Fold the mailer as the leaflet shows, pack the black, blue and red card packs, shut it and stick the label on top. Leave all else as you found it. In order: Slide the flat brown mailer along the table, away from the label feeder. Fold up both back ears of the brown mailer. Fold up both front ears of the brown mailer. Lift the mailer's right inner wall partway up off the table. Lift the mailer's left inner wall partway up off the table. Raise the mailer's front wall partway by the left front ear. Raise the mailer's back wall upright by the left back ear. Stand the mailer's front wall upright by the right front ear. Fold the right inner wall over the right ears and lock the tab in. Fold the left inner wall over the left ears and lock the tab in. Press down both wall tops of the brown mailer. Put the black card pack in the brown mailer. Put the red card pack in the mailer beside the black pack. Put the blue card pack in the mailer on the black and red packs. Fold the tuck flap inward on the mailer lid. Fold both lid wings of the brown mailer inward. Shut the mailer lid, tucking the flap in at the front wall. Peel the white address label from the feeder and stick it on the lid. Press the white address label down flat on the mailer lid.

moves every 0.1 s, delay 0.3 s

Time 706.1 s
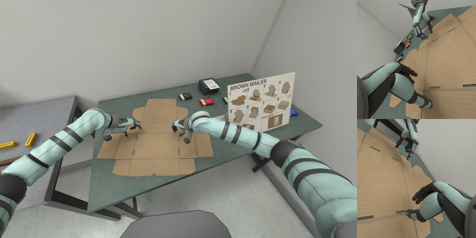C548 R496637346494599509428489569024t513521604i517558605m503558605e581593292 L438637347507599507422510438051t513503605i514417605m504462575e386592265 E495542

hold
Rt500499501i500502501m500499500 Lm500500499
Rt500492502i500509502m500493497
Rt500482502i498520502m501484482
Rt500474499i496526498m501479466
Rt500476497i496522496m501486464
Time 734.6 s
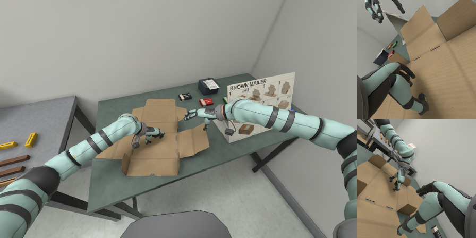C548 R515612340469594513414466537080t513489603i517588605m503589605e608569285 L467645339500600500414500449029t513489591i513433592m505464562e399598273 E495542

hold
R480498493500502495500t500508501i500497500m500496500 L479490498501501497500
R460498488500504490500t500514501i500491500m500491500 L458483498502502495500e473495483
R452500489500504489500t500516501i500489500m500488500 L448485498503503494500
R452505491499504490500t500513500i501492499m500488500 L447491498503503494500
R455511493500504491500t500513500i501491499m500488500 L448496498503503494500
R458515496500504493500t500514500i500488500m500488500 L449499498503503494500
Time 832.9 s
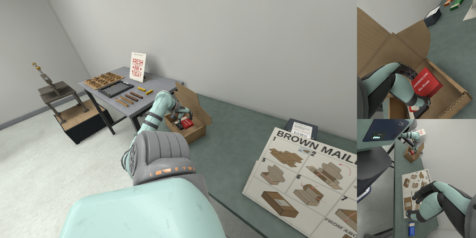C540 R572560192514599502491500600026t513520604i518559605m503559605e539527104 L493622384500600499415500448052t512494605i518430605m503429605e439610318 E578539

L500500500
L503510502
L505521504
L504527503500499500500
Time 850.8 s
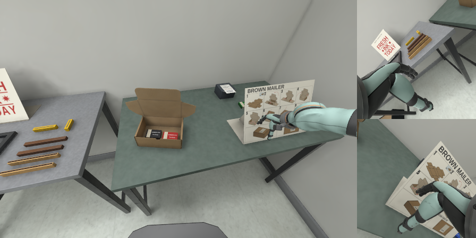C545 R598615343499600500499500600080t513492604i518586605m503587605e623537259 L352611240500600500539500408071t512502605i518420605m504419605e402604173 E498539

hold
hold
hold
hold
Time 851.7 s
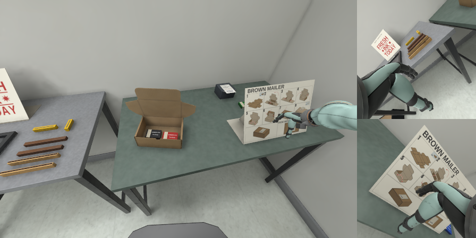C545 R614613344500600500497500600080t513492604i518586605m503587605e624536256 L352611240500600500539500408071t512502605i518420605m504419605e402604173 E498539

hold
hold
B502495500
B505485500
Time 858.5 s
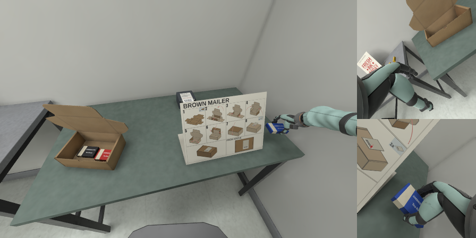C545 R625625355501600500496500600051t514510604i518575607m504573605e620549269 L352611240500600500539500408071t512502605i518420605m504419605e402604173 E498539

R486487489
R494495497500500500500
hold
hold
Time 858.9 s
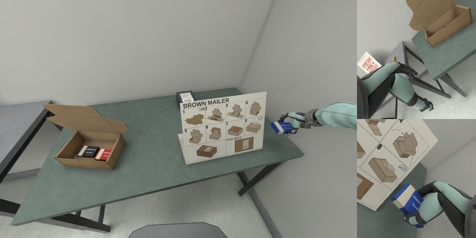C545 R619614345500600500498500600051t514510604i518575607m504573605e624538257 L352611240500600500539500408071t512502605i518420605m504419605e402604173 E498539

Rt498516498
R500498499
hold
R500497499
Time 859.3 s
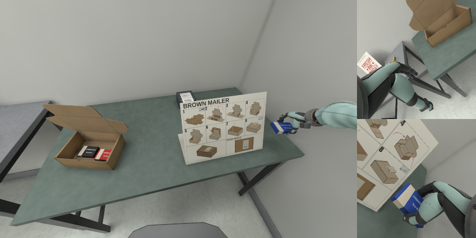C545 R618613344500600500498500600051t514510604i518575607m504573605e624537255 L352611240500600500539500408071t512502605i518420605m504419605e402604173 E498539

hold
R500498499
hold
hold
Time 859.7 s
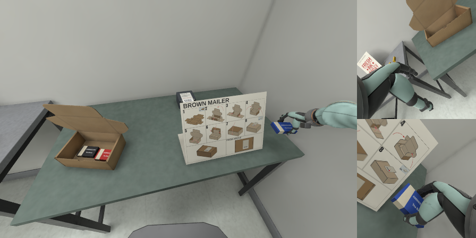C545 R618613344500600500498500600051t512510604i518575607m504573605e624537255 L352611240500600500539500408071t512502605i518420605m504419605e402604173 E498539

B499502500
B497509500
B494520500
B491530499
B488539499
B485547499
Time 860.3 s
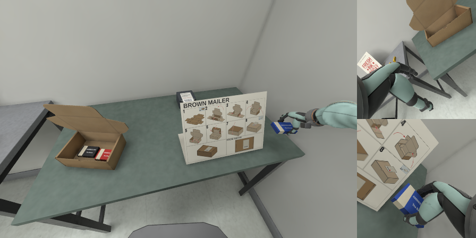C545 R618613344500600500498500600051t512510604i518575607m504573605e622537255 L351610240500600500539500408071t512502605i518420605m504419605e401604173 E498539

B483553499
B482557499
B481560499
B480562498
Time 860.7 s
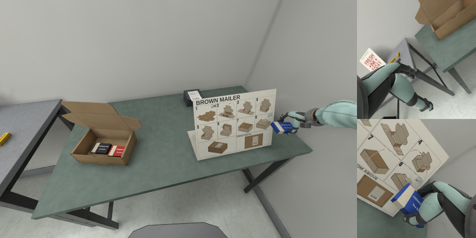C545 R617613344500600500498500600051t512510604i518575607m504573605e623537255 L351611240500600500539500408071t512502605i518420605m504419605e401604173 E498539

B481561498
B482558499
B483554499
B484548499
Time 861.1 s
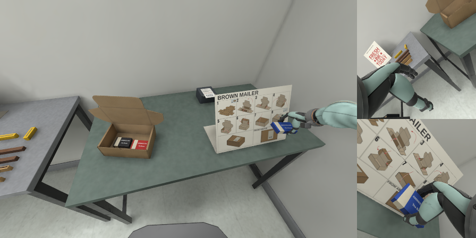C545 R618613344500600500498500600051t512510604i518575607m504573605e624537255 L352611240500600500539500408071t512502604i518420605m504419605e402604173 E498539

B487541499
B490532499
Rt501516498 B493522500
B496512500
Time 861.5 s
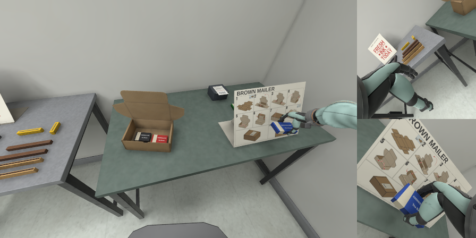C545 R618612344501600500498500600051t512510604i518575607m504573605e623537255 L352612240500600500539500408071t512502604i518420605m504419605e401604173 E498539

hold
hold
hold
hold
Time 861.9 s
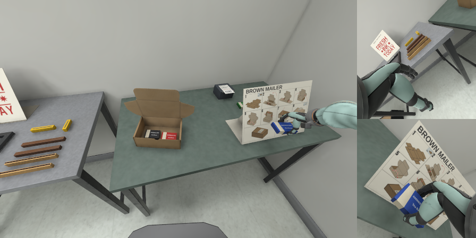C545 R619612344501600500498500600051t513510604i518575607m504573605e625537256 L353612240500600500539500408071t512502605i518420605m504419605e403604174 E498539

hold
hold
hold
hold
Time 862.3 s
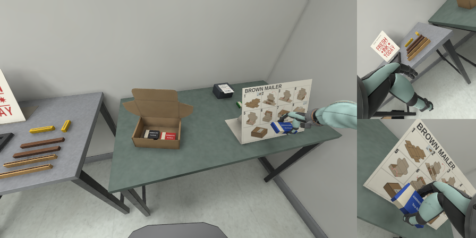C545 R618613344500600500498500600051t513510604i518575607m504573605e623537255 L352611240500600500539500408071t512502605i518420605m504419605e401604173 E498539

hold
R477500501
R454501503500501500500
R447501504
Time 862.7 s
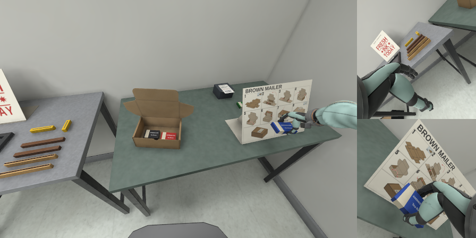C545 R618613344500600500498500600051t513510604i518575607m504573605e624537255 L352611240500600500539500408071t512502604i518420605m504419605e402604173 E498539

R446501504t499516498
R447501504500501501500
R448502503
R448502503500501501500
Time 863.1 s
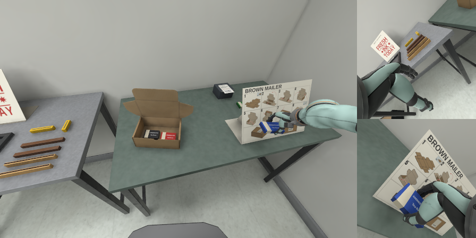C545 R602614345501600500498500600051t513510604i518575607m504573605e623537259 L352611240500600500539500408071t512502604i518420605m504419605e402604173 E498539

R448501504e484506528
R447501504500501500500e481505531
R447502503500501500500e478506532
R448501503
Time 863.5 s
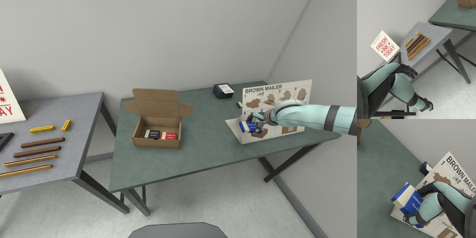C545 R579615347500600500500500600051t513510604i518575607m504573605e619540269 L352611240500600500539500408071t512502605i518420605m504419605e402604173 E498539

R448501503500501501500
R449502503
R449501503501501500500
R448501504501501500500
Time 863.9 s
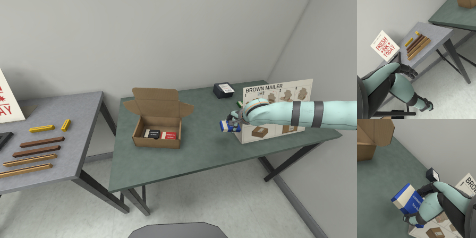C545 R558616349500600500501500600051t513510604i518575607m504573605e609542283 L352611240500600500539500408071t512502605i518420605m504419605e402603173 E498539

R448502504e458505526
R449502503500501500500
R449501503
R449502503
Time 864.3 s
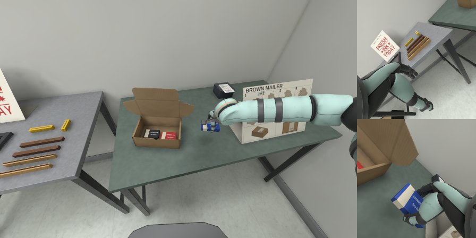C545 R532617351500600500503500600051t513510604i518575607m504573605e594546296 L352610239500600500539500408071t512502605i518420605m504419605e402603172 E498539

R449501504501501501500
R449501504
R449502503500501501500
R450501504
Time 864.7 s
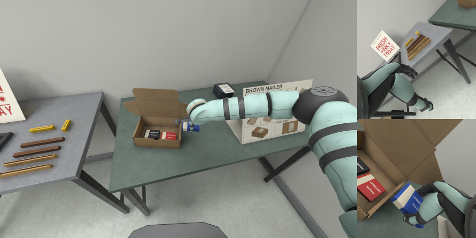C545 R509620353500600500504500600051t513510604i518575607m504573605e574550305 L352611240500600500539500408071t512502605i518420605m504419605e402604173 E498539

R452501504501501500500e448507498
R457501503
R466500502
R482499501
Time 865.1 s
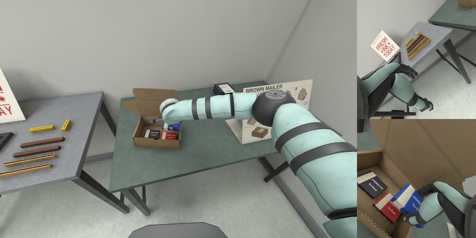C545 R485621355500600499506501600051t513510604i518575607m504573605e552554308 L352611240500600500539500408071t512502605i518420605m504419605e403604173 E498539

R496498500
hold
hold
hold
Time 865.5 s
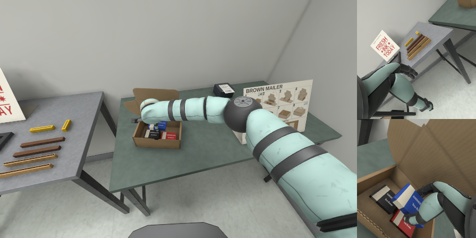C545 R470622356501600500507500600051t513510604i518575607m504573605e536557306 L352611240500600500539500408071t512502605i518420605m504419605e403604173 E498539

hold
R501510505
R503521510
R503527507
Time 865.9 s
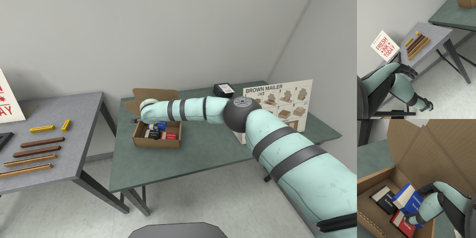C545 R470622357500600500506500600051t513510604i518575607m504573605e536557306 L352611240500600500539500408071t512502605i518420605m504419605e403604173 E498539

R501528502
R501524499t498516498
R502519498
R501514499
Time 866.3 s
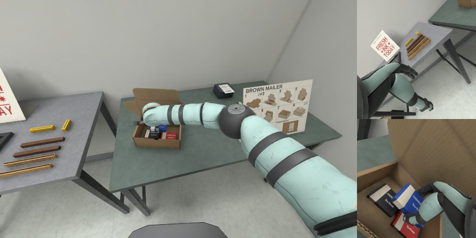C545 R471630360500600500506500600051t513510604i518575607m504573605e534563304 L352611240500600500539500408071t512502605i518420605m504419605e403604173 E498539

R501510499
R501505499
hold
R501498499
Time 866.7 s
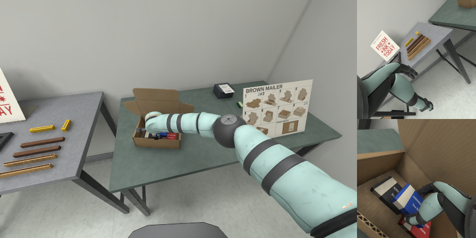C545 R471640360500600500507500600052t512510604i518575607m504573605e531569302 L352611240500600500539500408071t512502605i518420605m504419605e403604173 E498539

hold
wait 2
R502498499t501517498i499498500
hold
hold
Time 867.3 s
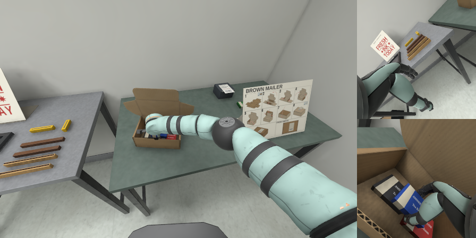C545 R471642360500600500506500600052t512510604i518575607m504573605e531571302 L352611240500600500539500408071t512502605i518420605m504419605e403604173 E498539

hold
Rt500508499i500499500m500493499 L513498518503504499500t500495500i500506500m500505500
Rt499500500i501500500m500499500 L525497536505508498500t500489500i500511500m500511500e493508515
Rt500499500i500501500m500501500 L529496542506510497500t500488500i500512500m500512500e491510520
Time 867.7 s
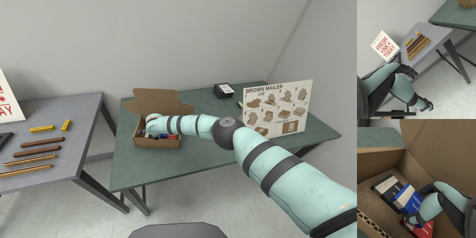C545 R471642360500600500506500600051t513510604i517575607m504573605e531571302 L352611240500600500539500408071t512502605i518420605m504419605e403604173 E498539

R501496499t500499500i500502500m500502500 L529496543507510497500t500489500i500512500m500512500e491511522
R501480497t500498500i500503500m500502500e505485505 L529497543507510497500t500489500i500510500m500511500e491512525
R501463494t500497500i500503500m500503500 L529497542507510497500t500495500i500505500m500505500e491512527
R503457492500500501500t500490500i500507499m500505500 L529497542507510497500t500497500i500504500m500504500e492512530
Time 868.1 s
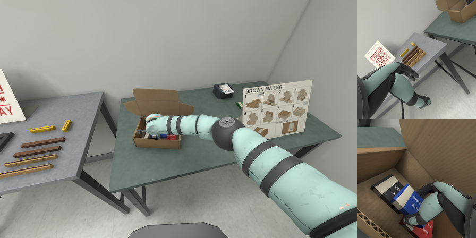C545 R471642360500600500506500600054t513508605i518576607m503575605e531571302 L362611255504600507528506404050t512492605i518430605m504430606e400607178 E498539

R508458492500501503500i500507499 L530497541506510497500t500497500e494513532
R523466493502502508500 L532496540506509497500t501494499i500506499m500504499e496513533
R537475492504503513500i500501500 L534496539507509497500t500499500i500501500m500501500e499513533
R544481491504504516500i500498500 L536495536507510497500t500499500i500499500e503513532
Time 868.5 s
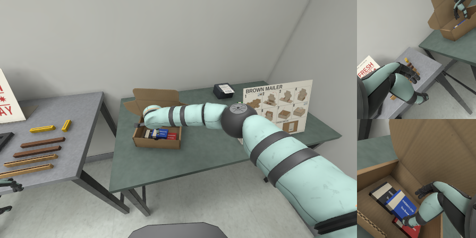C545 R471627357499600501507499600065t513503605i517582606m503579605e536562305 L375610275510598515513514402035t512485605i518438605m504438606e396612190 E498539

R546484490504505517500i500497500 L538494534507510497500e506512532
R545486491504505517500i500497500 L539495533507509497500e508512533
R544487492504504517500 L538495533506509497500e509512535
R542487495505504517500i500499500 L537492534506508498500e510509537
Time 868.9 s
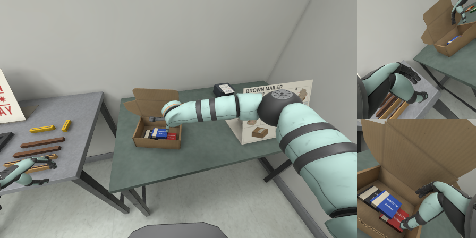C545 R486617354479597508512495599071t513498605i517583606m503581605e558553308 L390609292517596522500523403031t513482604i518440605m504439605e395617204 E498539

R541487498505505516500 L536489534506506498500e510507538
R541488500504505516500 L535486534504503498500e510505540
R539488502504505517500 L535483534503501498500e510502543
R535486507505505517500 L534481534504500499500e511499544
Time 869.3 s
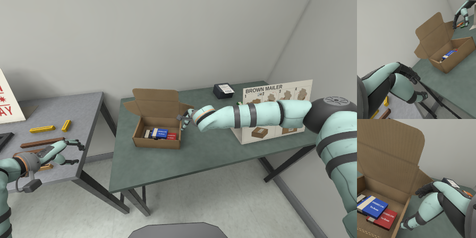C545 R504611352455588517521492597070t513498605i517581606m503581605e584554301 L407607308524593528488532406031t513482605i518439605m504439605e399622219 E498539

R530485512505505516500 L533480534504499499500e513497544
R522485521504505516500 L532479533503498498500e516494544
R514488529504505514500 L532477531503498499500e518492542
R501497531503503508500 L534475529503498499500e519489541
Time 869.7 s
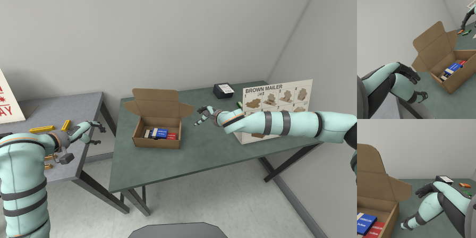C545 R520605355437573527530492595070t513498605i517581606m503581605e603556289 L422599324526591532487537408031t513482605i518439605m504439605e403622238 E498539

R492505528501501503500 L535473526503499498500e520487539
R492505516 L535471523503499498500e522485538
L535469520503498499500
L537468519503498499500
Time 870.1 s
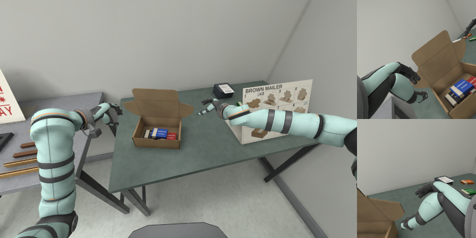C545 R523602368427560533537493593070t513498605i517581606m503581605e605560287 L438590339527589536490540409031t513482605i518439605m504439605e410619257 E498539

L536469520503499499500
L531475527503499499500
L524482534
L513491536502500499500
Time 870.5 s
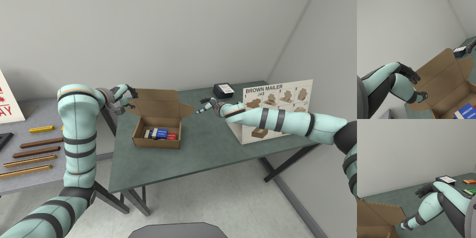C545 R522603370427560533537493593070t513498605i517581606m503581605e602561289 L454576349528587540493543410031t513482605i518439605m504439605e420611273 E498539

L504498532
L499500518
L497499504
hold
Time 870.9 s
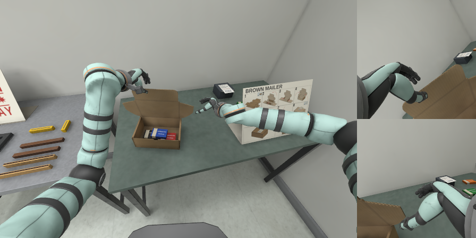C545 R522603370427560533537493593070t513498605i517581606m503581605e601561289 L463570362528586542494545411031t513482605i518439605m504439605e426601284 E498539

hold
hold
hold
R498499499 L498500499
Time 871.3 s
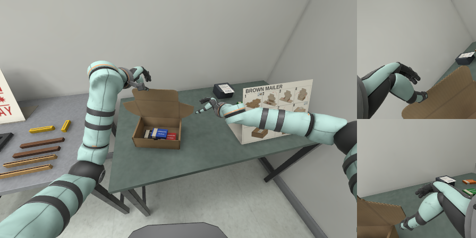C545 R522603370427560533537493593070t513498605i517581606m503581605e602561289 L463571367528586543494546411031t513482605i518439605m504439605e426600286 E498539

hold
L498499498
R499498499
hold
hold
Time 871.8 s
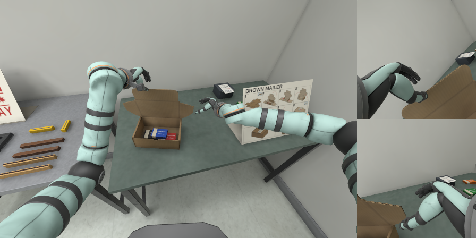C545 R522603370427560533537493593070t513498605i517581606m503581605e601562289 L463571367529586543494546411031t513482605i518439605m504439605e426600285 E498539

Rt500505500i500497500m500495500 L500507500t500495500i500505500m500505500
R499498498501500500500t500511500i500491500m500489500 L500515501
R499498497t500512500i500490500m500488500 L499517502t500495500i500505500m500506500
Rt500511500i500490500m500488500 L499516501501500500500t500495500i500505500m500506500
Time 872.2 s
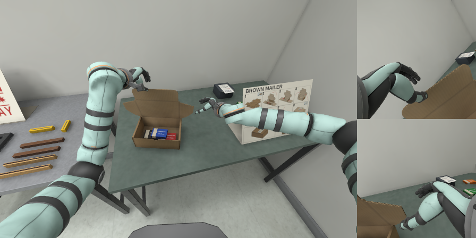C545 R521603370427560533537493593070t513498605i517581606m503581605e601562290 L463571367529586543494546412031t513482605i518439605m504439606e426600285 E498539

R499499497500501500500t500511500i500491500m500489500 L500509500t500496500i500505500m500506500
Rt500503500i500490500m500495500 Lt500496500i500505500m500506500
Rt500503500i500495500m500496500 Lt500496500i500505500m500506500
R500498499t500503500i500496500 Lt500495500i500505500m500506500
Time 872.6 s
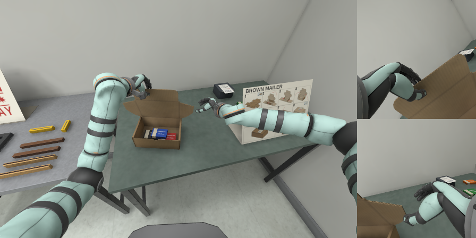C545 R521603370427559534537493593047t513510605i517571606m503569605e601562289 L463579368528586543494547412019t513477605i518445605m504445606e425604282 E498539

Rt500504499i500496499 Lt500495500i500505500m500506500
Rt501513498i500489498m500495499 L499499498t500495500i500506500m500506500
Rt500501500i500498500m500499500 L499501495505500499500t500495500i500506500
Ri500502500 L499503492509500499500t500497500m500502499
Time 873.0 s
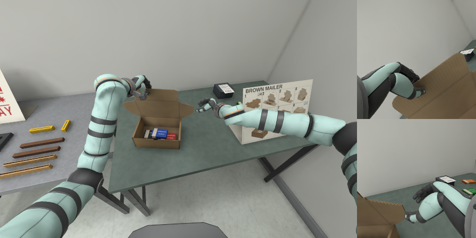C545 R521603370427559534538493592033t513516605i517562606m503562605e601562289 L463579368528585543494547412007t513471605i518451606m504454606e425604281 E498539

L499506489512500499500t501486495i499509496m500506497
Rm500501500 L499508488514500499500t503474486i498517490m500510493
Rm500501500 L499510488516500499500t505465478i498522486m501513492
L499511489517501499500t504467480
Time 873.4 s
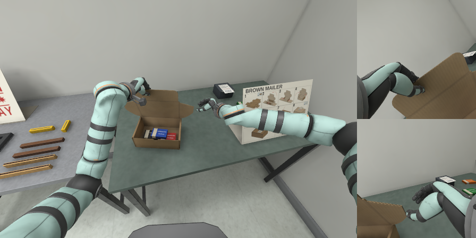C545 R521603370427559534538493592027t513519604i517559605m503560605e601562289 L463580366529581551495555417000t513469605i518455606m504457606e424608278 E498539

L498513489517501499500t504470482m503513492
L499515490518500499500i498524486m503514491
L499517492518500498500
L499518494518500498500
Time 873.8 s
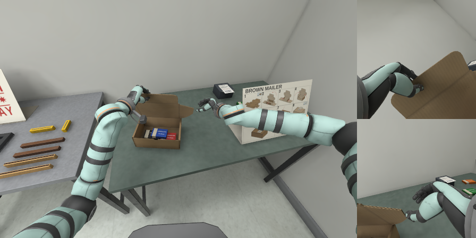C545 R521603370427559534538493592030t513518605i517560605m503561605e601563290 L462583362531565569495574433000t514464603i518455605m502457606e421617267 E498539

L499519496518500499500
L499520497518500499500
L500518497519500498500
L500518498519500498500t503472483
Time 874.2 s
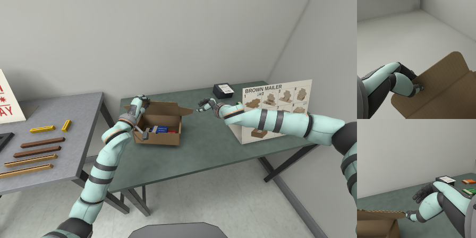C545 R521603370427559534538493592030t513518605i517560605m503561605e601563290 L462589358532543584497589455000t514464603i517455605m503456605e421624253 E498539

L500518500519500499500
L500517503518500499500
L500516505516500499500
L500515505513500499500
